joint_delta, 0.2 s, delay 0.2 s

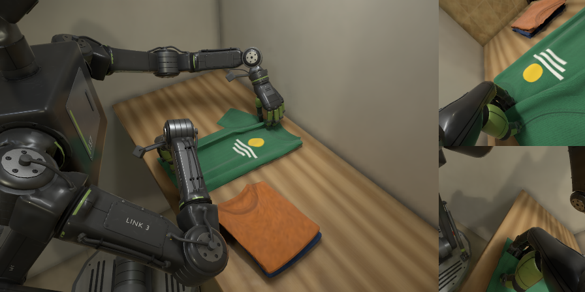R joints 54 18 -80 119 69 -67 -18, 239 87 16, 0 2 -100, -35 94 2, 35, tips 15 12 124, 21 62 125, 4 62 125, -12 60 122, -28 62 109. L joints 58 34 -49 63 87 -72 -55, 585 210 16, 0 0 -100, -36 93 0, 22, tips 15 -24 125, 21 -61 126, 4 -61 125, -12 -63 121, -28 -64 109. Torso joints 368. Base. Camera 306 -563 661, 11 73 -68, 98 -18 -5

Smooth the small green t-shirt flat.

R496515501504505504488495t500498500i500492500m500492500r500490500l500492500 L501491497495495504503483t500491499i500508499m500508500r500507500l500510500 B500500500
